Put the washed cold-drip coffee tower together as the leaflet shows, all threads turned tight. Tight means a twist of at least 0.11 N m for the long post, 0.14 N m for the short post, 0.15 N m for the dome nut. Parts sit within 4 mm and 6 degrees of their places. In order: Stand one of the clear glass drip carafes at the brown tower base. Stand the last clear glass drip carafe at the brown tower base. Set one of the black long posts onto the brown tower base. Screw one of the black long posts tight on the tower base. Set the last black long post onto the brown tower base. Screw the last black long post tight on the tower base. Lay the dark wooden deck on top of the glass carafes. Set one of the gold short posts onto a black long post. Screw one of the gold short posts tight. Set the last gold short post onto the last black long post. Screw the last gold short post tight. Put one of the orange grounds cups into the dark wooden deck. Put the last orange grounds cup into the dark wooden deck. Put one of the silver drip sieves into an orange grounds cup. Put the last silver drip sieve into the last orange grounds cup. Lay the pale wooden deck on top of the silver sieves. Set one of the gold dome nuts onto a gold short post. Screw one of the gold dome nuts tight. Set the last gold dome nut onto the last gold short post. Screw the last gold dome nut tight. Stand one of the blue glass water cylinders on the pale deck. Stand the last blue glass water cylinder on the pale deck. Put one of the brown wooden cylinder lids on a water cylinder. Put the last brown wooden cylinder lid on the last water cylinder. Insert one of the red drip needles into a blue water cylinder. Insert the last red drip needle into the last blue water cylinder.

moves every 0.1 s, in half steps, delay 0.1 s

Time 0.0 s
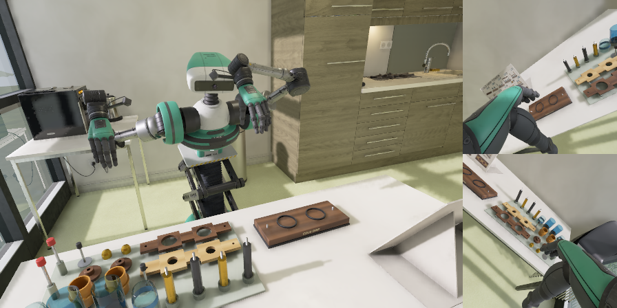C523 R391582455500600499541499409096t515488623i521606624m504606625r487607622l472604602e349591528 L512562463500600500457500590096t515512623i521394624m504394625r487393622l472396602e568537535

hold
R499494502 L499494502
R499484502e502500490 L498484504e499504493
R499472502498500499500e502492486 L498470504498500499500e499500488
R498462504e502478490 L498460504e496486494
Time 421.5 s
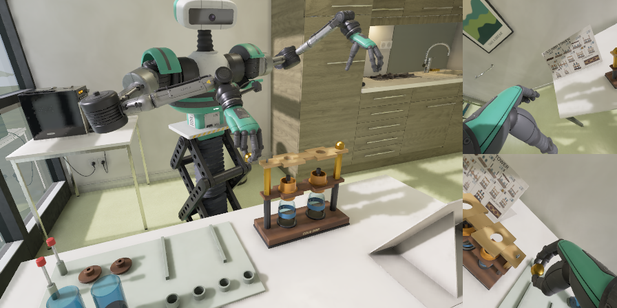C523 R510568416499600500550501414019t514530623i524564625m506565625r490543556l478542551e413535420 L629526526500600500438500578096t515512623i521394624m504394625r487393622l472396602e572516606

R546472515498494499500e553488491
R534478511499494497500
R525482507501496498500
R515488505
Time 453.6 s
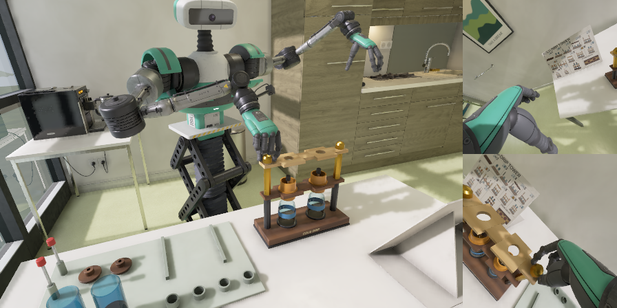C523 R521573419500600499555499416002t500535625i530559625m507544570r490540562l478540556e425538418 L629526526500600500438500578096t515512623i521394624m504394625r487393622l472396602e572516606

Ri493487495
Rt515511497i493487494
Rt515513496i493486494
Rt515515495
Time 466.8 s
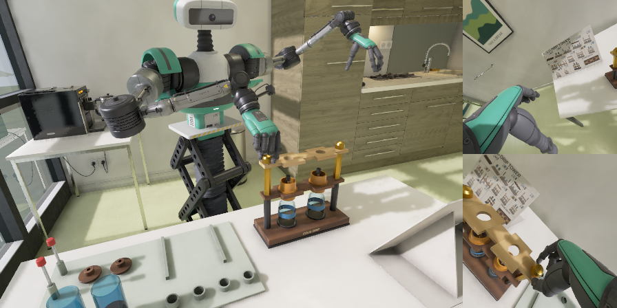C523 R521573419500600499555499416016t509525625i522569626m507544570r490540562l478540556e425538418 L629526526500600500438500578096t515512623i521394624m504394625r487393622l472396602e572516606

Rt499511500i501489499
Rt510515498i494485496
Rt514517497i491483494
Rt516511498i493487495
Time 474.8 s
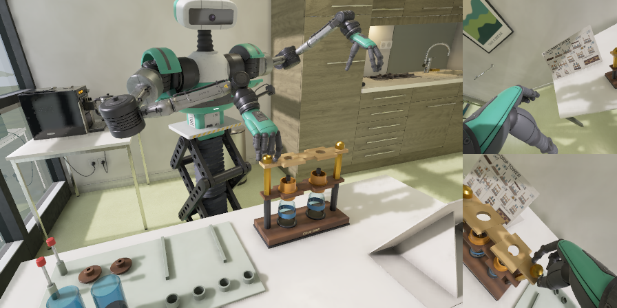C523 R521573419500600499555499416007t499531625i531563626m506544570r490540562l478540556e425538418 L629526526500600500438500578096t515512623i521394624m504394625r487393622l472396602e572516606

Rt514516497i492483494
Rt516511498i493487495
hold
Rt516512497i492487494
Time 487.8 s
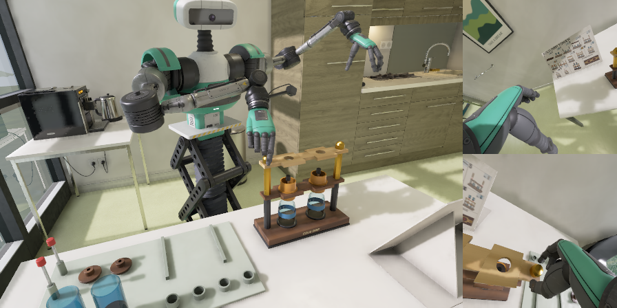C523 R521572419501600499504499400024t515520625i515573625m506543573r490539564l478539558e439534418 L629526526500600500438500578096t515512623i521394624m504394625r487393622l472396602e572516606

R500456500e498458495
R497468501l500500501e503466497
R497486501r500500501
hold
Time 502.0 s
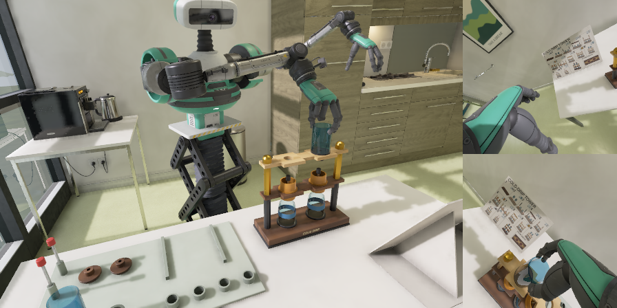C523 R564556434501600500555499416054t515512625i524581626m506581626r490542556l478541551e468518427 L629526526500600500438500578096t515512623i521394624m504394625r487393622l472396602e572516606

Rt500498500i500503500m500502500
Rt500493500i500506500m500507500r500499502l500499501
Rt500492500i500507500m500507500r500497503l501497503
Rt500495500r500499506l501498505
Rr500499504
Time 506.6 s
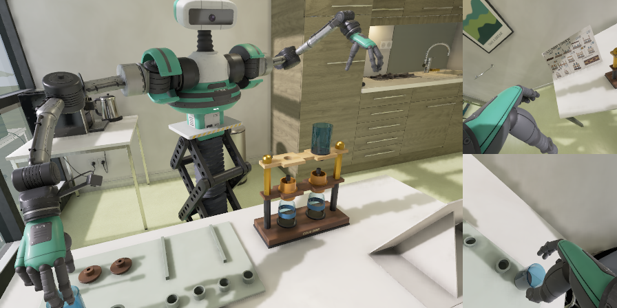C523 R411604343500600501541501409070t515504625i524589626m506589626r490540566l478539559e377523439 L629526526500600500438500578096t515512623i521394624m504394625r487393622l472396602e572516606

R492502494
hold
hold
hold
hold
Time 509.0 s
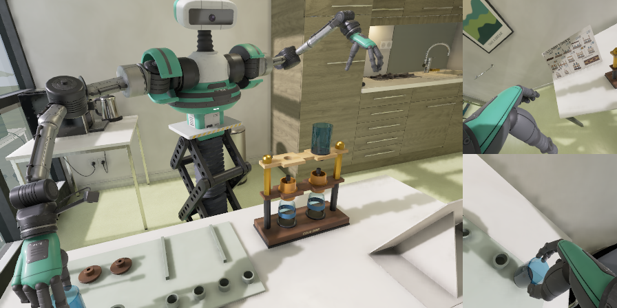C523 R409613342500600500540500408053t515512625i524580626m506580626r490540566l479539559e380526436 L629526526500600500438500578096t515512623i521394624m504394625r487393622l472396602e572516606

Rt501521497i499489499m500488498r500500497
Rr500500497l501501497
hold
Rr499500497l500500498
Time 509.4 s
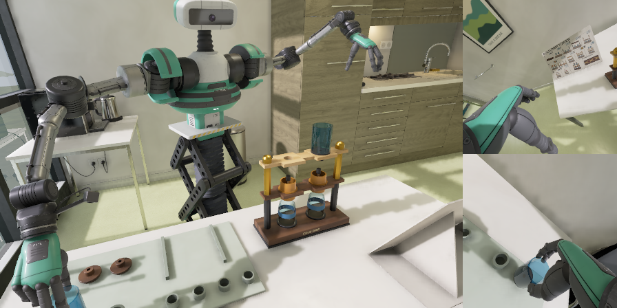C523 R409613342500600500540500408051t515513625i524579626m506579626r491540561l480539555e380526436 L629526526500600500438500578096t515512623i521394624m504394625r487393622l472396602e572516606

Rt501521496r499500497l500500498
R500490500
R500472500
R500450500r500501498l500501499
R499434502
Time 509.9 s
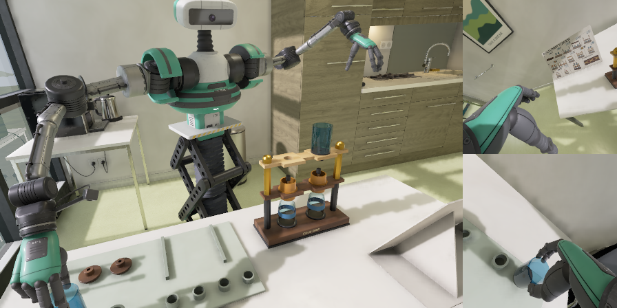C523 R409610342500600500540500408051t515513624i524579626m506579626r490540558l479540553e379525437 L629526525500600500438500578096t515512623i521394624m504394625r487393622l472396602e572516606

R503420503
R508408506t501521497r500502499l500501499
R522406514
R541410526502498501500
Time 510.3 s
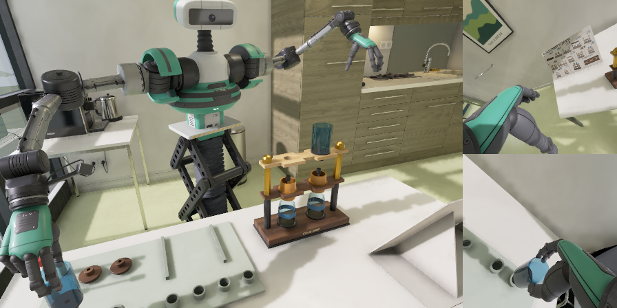C523 R409594343500600500540500408051t515513624i524579626m506579626r490541557l478541552e375521441 L629526526500600500438500578096t515512623i521394624m504394625r487393622l472396602e572516606

R559424538
R574444549502496501500
R583458554
R585464554500496500500
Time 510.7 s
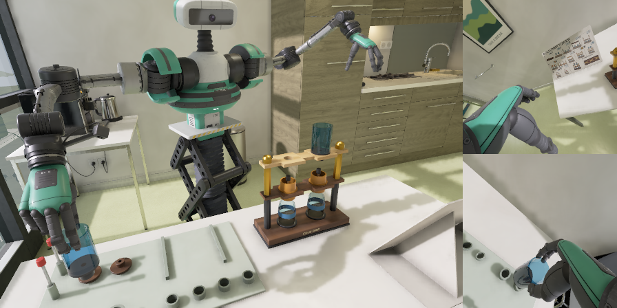C523 R421577350499600500541500409051t515513624i524579626m506579626r490542556l478542551e371517446 L629526526500600500438500578096t515512623i521394624m504394625r487393622l472396602e572516606

R587468555501496498500
R586468557501496498500
R586468557500496500500
R587468555502496501500
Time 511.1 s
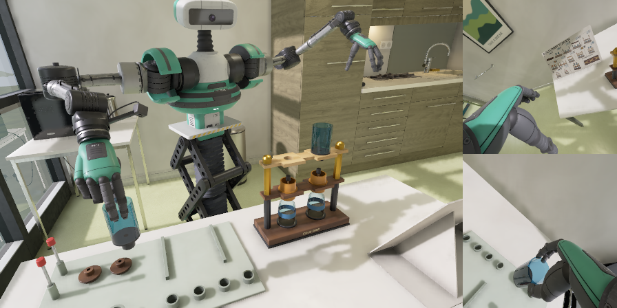C523 R440570362500600500543500410051t515513624i524579626m506579626r490542556l478542551e371517446 L629526526500600500438500578096t515512623i521394624m504394625r487393622l472396602e572516606

R587468555503496499500
R587470555501496498500
R584470556500496500500
R584468556500496500500
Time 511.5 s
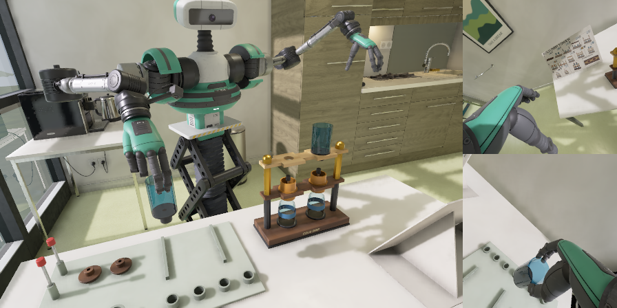C523 R459563374500600500546500411051t515513624i524579626m506579626r490542556l478542551e375519441 L629526526500600500438500578096t515512623i521394624m504394625r487393622l472396602e572516606

R586466557500496500500
R587468555502496501500e553508452
R587468555502496501500
R585466554500496500500
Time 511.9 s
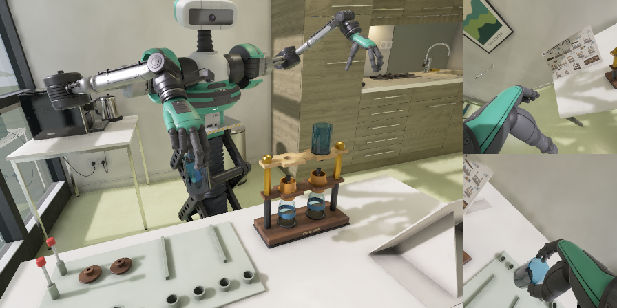C523 R478556387500600500548500412051t515513624i524579626m506579626r490542556l478542551e385522432 L629526526500600500438500578096t515512623i521394624m504394625r487393622l472396602e572516606

R584470556500496500500
R586470557500496500500
R586468557500496500500
R585466554500496500500
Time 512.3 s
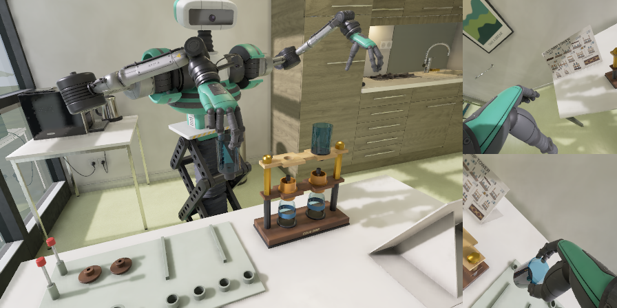C523 R497549399499600500550500414051t515513624i524579626m506579626r490542556l478542551e401522422 L629526526500600500438500578096t515512623i521394624m504394625r487393622l472396602e572516606

R585468554
R586468557501496498500e595484484
R584470556e594476492
R582472555500496500500
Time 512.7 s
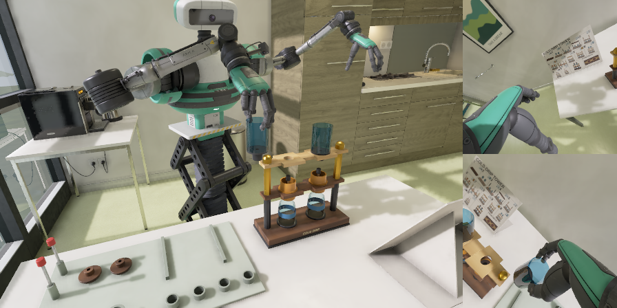C523 R516543411500600500553500415051t515513624i524579626m506579626r490542556l478542551e423521416 L629526525500600500438500578096t515512623i521394624m504394625r487393622l472396602e572516606

R576484550500496500500
R566500543
R550518534
R532532521
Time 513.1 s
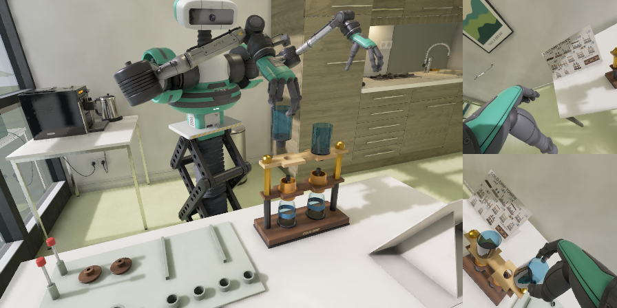C523 R533539422499600500554501416051t515513624i524579626m506579626r490542556l478542551e442518417 L629526526500600500438500578096t515512623i521394624m504394625r487393622l472396602e572516606

R516534509
R505528504
R499518502
hold
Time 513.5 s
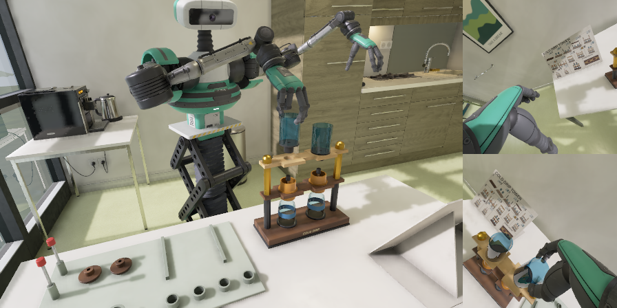C523 R538546425500600500554500416051t515513624i524579626m506579626r490542556l478542551e446520418 L629526526500600500438500578096t515512623i521394624m504394625r487393622l472396602e572516606

hold
R500498500
hold
R498502499
R498506499497500501500
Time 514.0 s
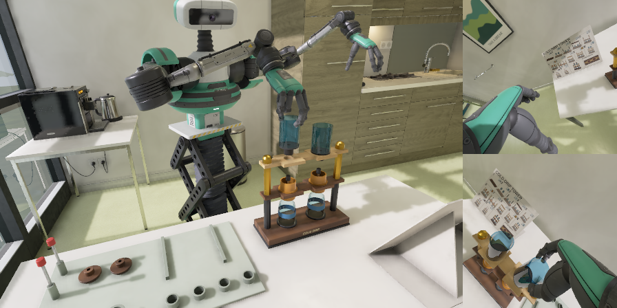C523 R538547425500600500555500416051t515513624i524579626m506579626r490542556l478542551e446521418 L629526526500600500438500578096t515512623i521394624m504394625r487393622l472396602e572516606

R498508499496500500500
R500510500
R500510500
R500510500
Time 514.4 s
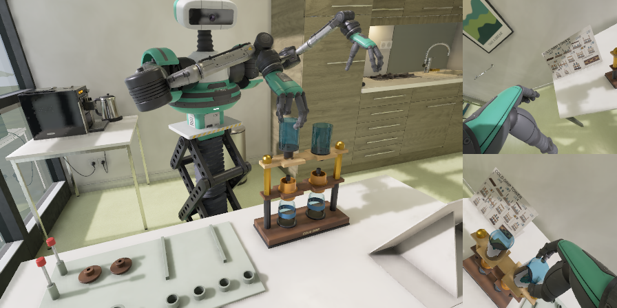C523 R538549425500600498555499416051t515513624i524579626m506579626r490542556l478542551e445522418 L629526526500600500438500578096t515512623i521394624m504394625r487393622l472396602e572516606

R500510500
R500510500
R500510500
R498510499
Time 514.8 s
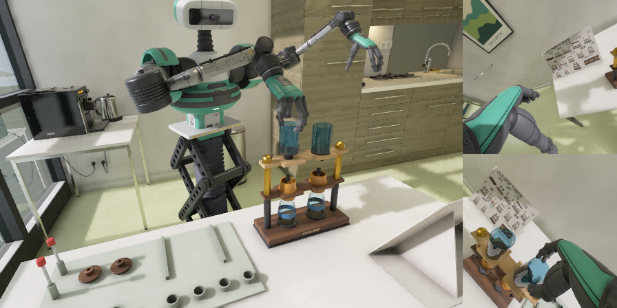C523 R538552425500600498555499416051t515513624i524579626m506579626r490542556l478542551e445523418 L629526526500600500438500578096t515512623i521394624m504394625r487393622l472396602e572516606

R497510501
R499510502
R500510500
R500510500e496498498
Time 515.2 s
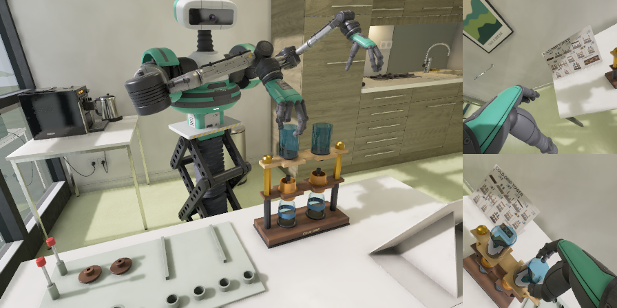C523 R538554425500600499554499416051t515513624i524579626m506579626r490542556l478542551e445524417 L629526526500600500438500578096t515512623i521394624m504394625r487393622l472396602e572516606

R500510500m499488497r500501499
R500510500
hold
hold
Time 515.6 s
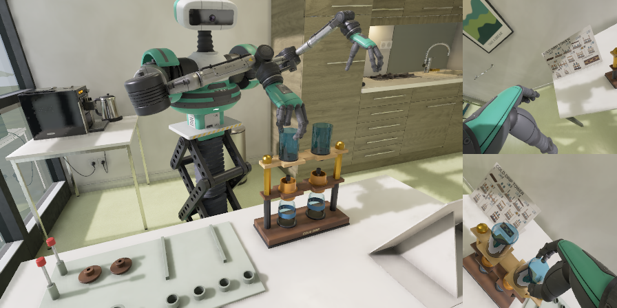C523 R538557424500600498555499416051t515513624i524579626m506578626r490543556l478542551e444524417 L629526526500600500438500578096t515512623i521394624m504394625r487393622l472396602e572516606

hold
Rt500517498i500492499m500491497
Rt500507500i500497500m500496499
Rt500499500i500501500m500501500
Rm500501500
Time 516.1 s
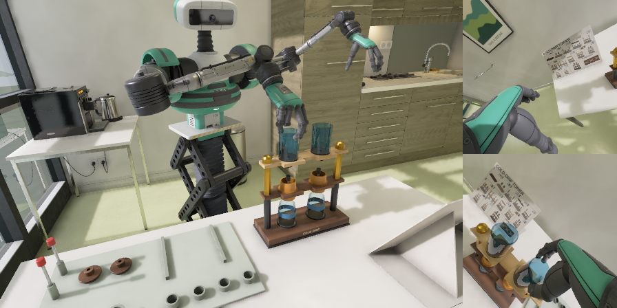C523 R538557424500600499555499416054t515511624i524580626m506580626r490543556l478542551e444524417 L629526526500600500438500578096t515512623i521394624m504394625r487393622l472396602e572516606

Rt500499500i500502500m500502500
Rt500498500i500502500m500502500
Rt500495500i500505500m500506500r500499501l500500501
Rt500493500i500508500m500508500r500498504l500499504
Rt500495500l500499503
Rt500498500r500499507l501498505
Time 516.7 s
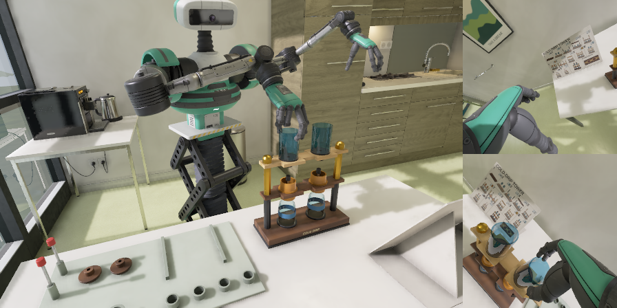C523 R538557425500600498555499416064t515506624i524585626m506586626r490542557l478541552e444525417 L629526526500600500438500578096t515512623i521394624m504394625r487393622l472396602e572516606

Rm501501500r500499505l500500503
Rr500499504l500500503
R500498500r500500502l500500502
R500484500r500500502
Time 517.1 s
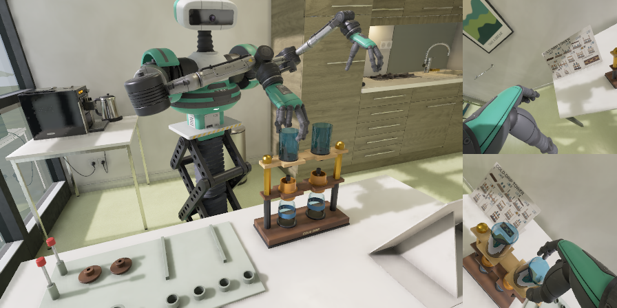C523 R538557425500600498555499416070t514504624i524589626m506589626r490540564l478540557e444525417 L629526526500600500438500578096t515512623i521394624m504394625r487393622l472396602e572516606

R498466499l501499502
R487456494
R475458488
R454490476500504500500
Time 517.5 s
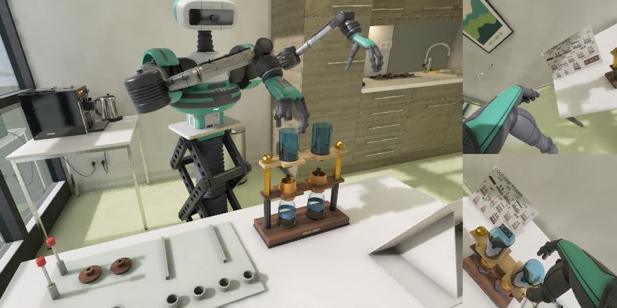C523 R537551424500600498555499416070t514504624i524589626m507589626r490540566l479539559e444522417 L629526526500600500438500578096t515512623i521394624m504394625r487393622l472396602e572516606

R436528466500506500500
R425548461500508500500e412518495
R422554460500510500500
R421554461502508501500
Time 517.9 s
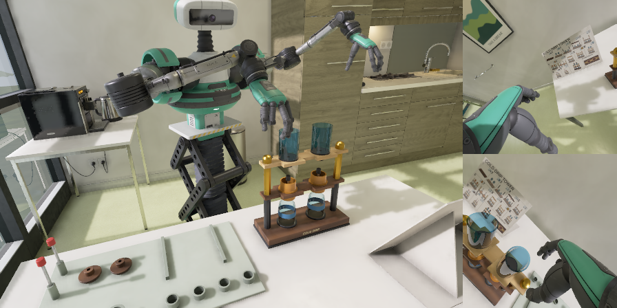C523 R524554417500600498551498414070t514504624i524589626m507589626r490540566l479539559e430524416 L629526526500600500438500578096t515512623i521394624m504394625r487393622l472396602e572516606

R421556461502508501500
R421554461500508500500
R422554464500508500500
R422554464500510500500
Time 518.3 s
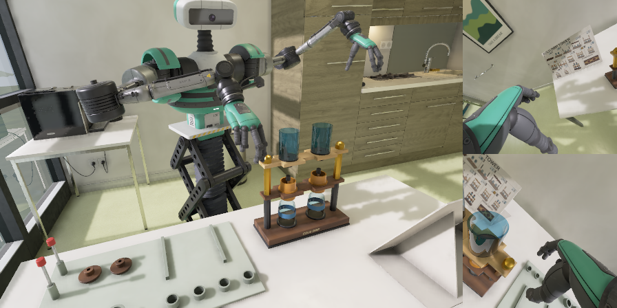C523 R507566409500600499546499411070t514504624i524589626m507589626r490540566l479539559e410528419 L629526526500600500438500578096t515512623i521394624m504394625r487393622l472396602e572516606

R418556467502510501500
R418556469502508501500
R419554471500508500500
R418554473500508500500
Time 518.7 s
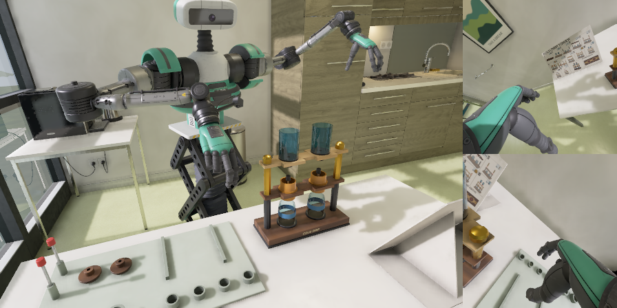C523 R489579402500600500540500408070t514504624i524589626m507589626r490540566l479539559e393528427 L629526526500600500438500578096t515512623i521394624m504394625r487393622l472396602e572516606

R417554475500510500500
R416554477500510500500
R415554479500508500500
R414554480500508500500
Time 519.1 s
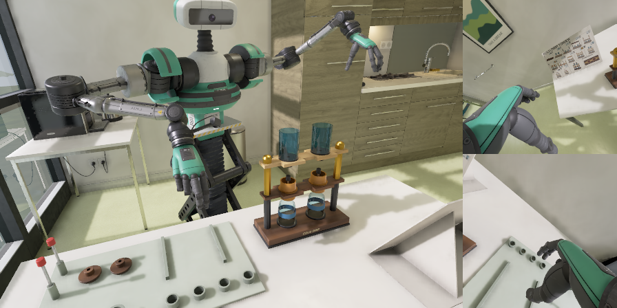C523 R471591396500600500533500406070t514504624i524589626m507589626r490540566l479539559e380524436 L629526526500600500438500578096t515512623i521394624m504394625r487393622l472396602e572516606

R414554482500510500500
R414554482500510500500
R414554485500508500500e474486532
R414554487499508502500
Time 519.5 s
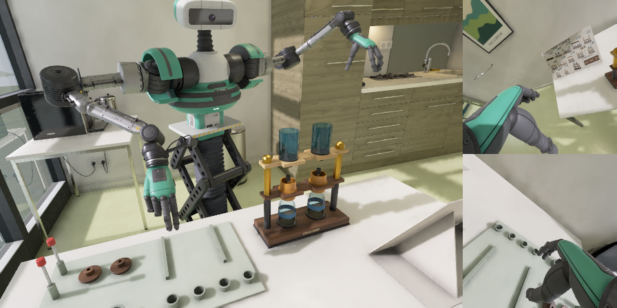C523 R452603392500600500527500404070t514504624i524589626m507589626r490540566l479539559e372519445 L629526526500600500438500578096t515512623i521394624m504394625r487393622l472396602e572516606

R414552487500508500500
R415552488500508500500
R419550489500508500500
R429544492500508500500
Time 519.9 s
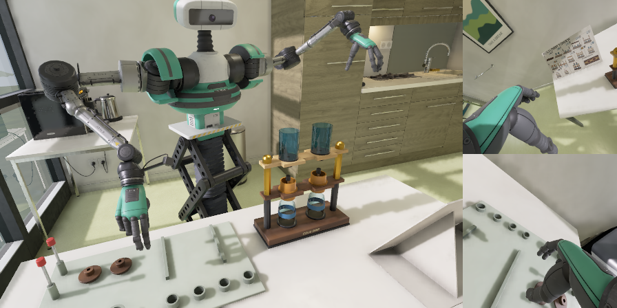C523 R433615390500600500521500402070t514504624i524589626m507589626r490540566l479539559e368516450 L629526526500600500438500578096t515512623i521394624m504394625r487393622l472396602e572516606

R438538491500508500500
R448532494
R458526496499504502500
R469518497499504502500
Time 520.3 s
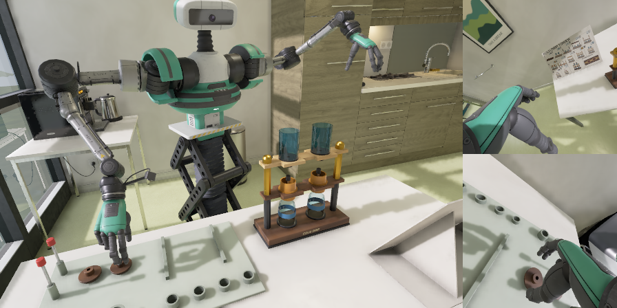C523 R419624388500600500517500401070t514504624i524589626m507589626r490540566l479539559e368516451 L629526526500600500438500578096t515512623i521394624m504394625r487393622l472396602e572516606

R479512497
R490506498
hold
hold
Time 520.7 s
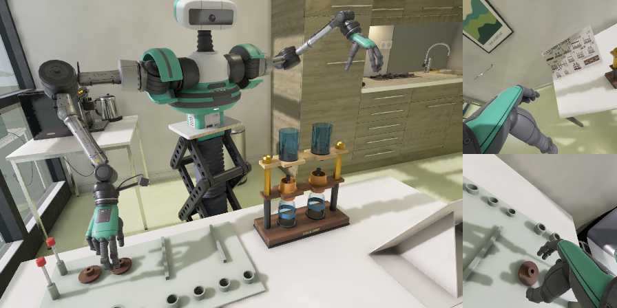C523 R414627388500600500515500401070t514504624i524589626m507589626r490540566l479539559e368516451 L629526526500600500438500578096t515512623i521394624m504394625r487393622l472396602e572516606

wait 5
R502500501t501505500i500496500m500495500
R502502501t501511500i500490500m500489500
R500506500t500512500i500489500m500488500
R500506500t500511500i500489500m500488500
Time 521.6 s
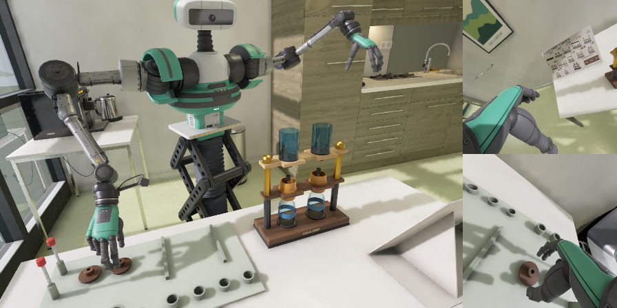C523 R414627388500600500515500401060t515509624i524585626m507584626r490540566l479539559e368516451 L629526526500600500438500578096t515512623i521394624m504394625r487393622l472396602e572516606

R502506501t500509500i500495500m500494500
R502506501t500502500i500494500m500496500
Rt500503500
R500504500m500497499
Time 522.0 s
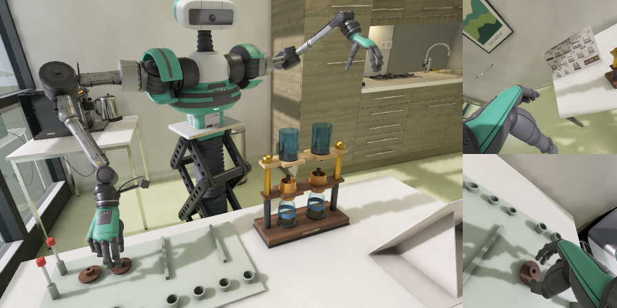C523 R414629388500600500515500401039t515520624i524574626m507573626r490540566l479539559e368517450 L629526526500600500438500578096t515512623i521394624m504394625r487393622l472396602e572516606

R500510500t500509498i499495499m500495498r500500498l500500498
R500518500t500501500i500499500m500499500r499500500l500500501
R498518499i500501500m500502501r500500501l500500501
R500514500l500500501
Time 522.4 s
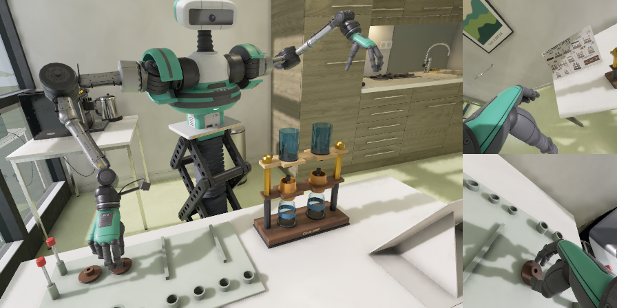C523 R414631388500600500515500401029t515525624i524569625m507569624r490540565l479539559e369518449 L629526526500600500438500578096t515512623i521394624m504394625r487393622l472396602e572516606

hold
R500502500
hold
hold
Rt500504500i500497500m500496500
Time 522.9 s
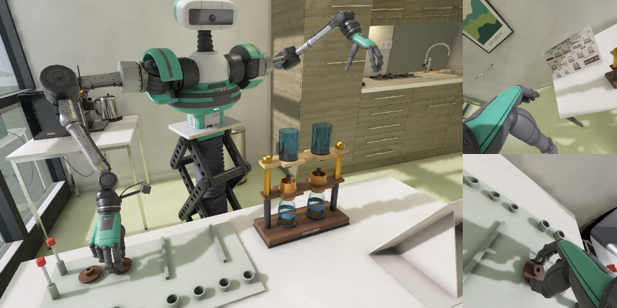C523 R414633387500600500515500401035t515522624i524572625m507572626r490540566l479539560e370519448 L629526526500600500438500578096t515512623i521394624m504394625r487393622l472396602e572516606

Rt500509500i500491500m500491500
Rt500513500i500488500m500487500
Rt500503499i500498499m500498499
Rt501507498i499497499m499497498r500500498l500500498
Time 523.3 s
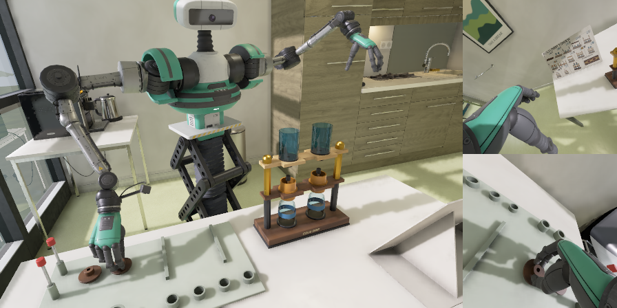C523 R414633387500600500515500401018t515530625i524562626m507563626r490540566l479539560e370519448 L629526526500600500438500578096t515512623i521394624m504394625r487393622l472396602e572516606

Rt501512496i499496498m499495497r500500497l501500497
Rt501513496i499494498m500493497
Rt500510498i499495499m500494498r500500497l501501497
Rt500507498i499497499m500495498r500500497
